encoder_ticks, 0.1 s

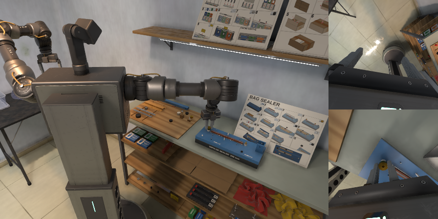R joints 79 101 -99 106 -71 -3 84, 244 -644 85, 0 0 -100, 17 -98 0, 24. L joints 136 37 -135 93 -76 35 136, 534 380 358, 0 0 -100, 0 -100 0, 110. Torso joints 801. Base. Camera -819 -331 864, 86 -2 -52, -3 -100 -1
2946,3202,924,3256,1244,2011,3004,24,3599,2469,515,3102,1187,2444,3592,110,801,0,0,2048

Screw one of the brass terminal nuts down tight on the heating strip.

2942,3202,928,3255,1245,2013,3316,19,3599,2469,515,3102,1187,2443,3592,110,802,0,0,2048
